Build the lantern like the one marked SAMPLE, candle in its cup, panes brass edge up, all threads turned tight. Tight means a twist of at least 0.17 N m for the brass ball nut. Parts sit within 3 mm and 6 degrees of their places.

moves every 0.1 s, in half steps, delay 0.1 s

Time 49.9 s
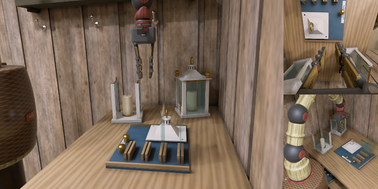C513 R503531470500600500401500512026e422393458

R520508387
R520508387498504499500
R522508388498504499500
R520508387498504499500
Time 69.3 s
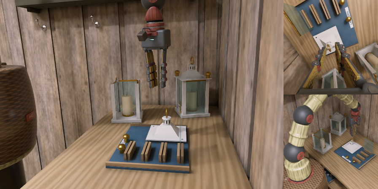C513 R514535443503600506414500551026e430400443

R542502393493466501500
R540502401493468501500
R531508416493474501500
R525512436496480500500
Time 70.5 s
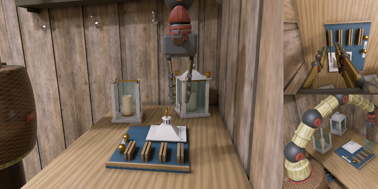C513 R527540411500600500402500519026e439414429

R499508502
R501524503
R498546503
R499558502
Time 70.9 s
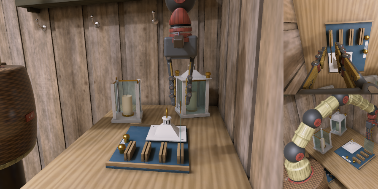C513 R528543412500600500402500519026e440416429

R497556501500498500500
R497544501500498500474
R497528501
R495518502
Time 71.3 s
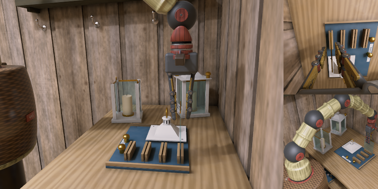C513 R528554412500600500402500518026e444423428

R497506501
hold
hold
hold
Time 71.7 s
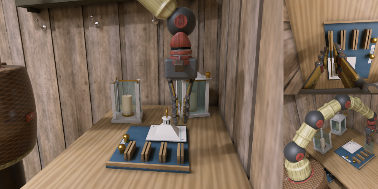C513 R528557412500600500402500518009e444424428

hold
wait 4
R496496503
hold
hold
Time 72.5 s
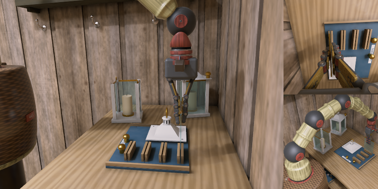C513 R528557412500600500402500518003e444424428

hold
R496484503
R496468503
R498438503500502500500
R494416506500506500500
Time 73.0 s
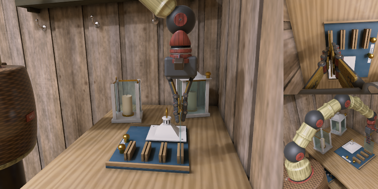C513 R528555412500600500402500518003e444422428

R486408524500516500500
R474416543500526500500
R464428564500536500500
R458436575501540503500
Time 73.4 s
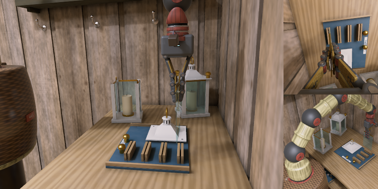C513 R525539416501600500404501528003e438411432

R454442582501540503500
R454446582502540501500
R452448581500540500500
R452450581502542501500
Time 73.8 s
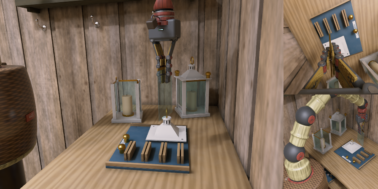C513 R517528432500600500415500553003e429399440

R450454584502542501500
R449460586502540501500
R448464588500540500500
R448466588502540501500
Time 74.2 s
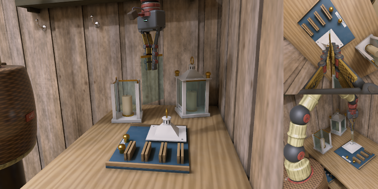C513 R507519449501600500433501575003e420390448

R448468588502540501500
R447470585502540501500
R448470583502542501500
R450470584502542501500
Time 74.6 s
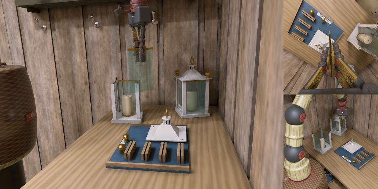C513 R497513467501600500457501590003e411383456

R448466588502540501500
R447464590502538501500
R448464588502538501500
R452466581502536501500
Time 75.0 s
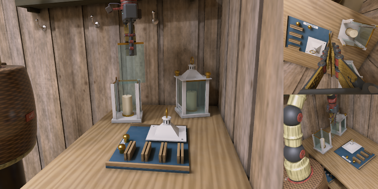C513 R487507485501600500484501599003e403379462

R457478568502530501500
R468488553502522501500
R481502530502512501500
R490508513
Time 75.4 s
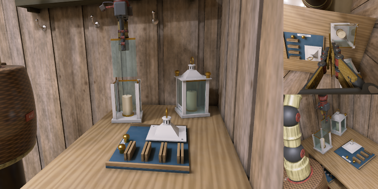C513 R479503500500600500505500600003e397376467

R495508502
hold
hold
hold
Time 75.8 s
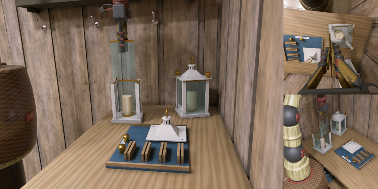C513 R478505502500600500507500600003e397377468

hold
R499496497
R500496496
R498496495
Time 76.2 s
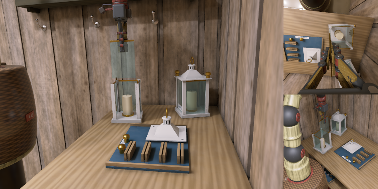C513 R478505502500600500507500600003e397377468

hold
hold
hold
R497506496
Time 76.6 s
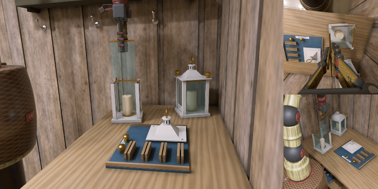C513 R478505502500600500507500600003e397377468

R498516495
R498522495
R497520496
R497518498
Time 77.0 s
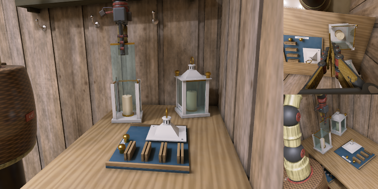C513 R478509501500600500507500600003e399378468

R497518498
R497520498
R497526496e524512511
R497546496e533520514
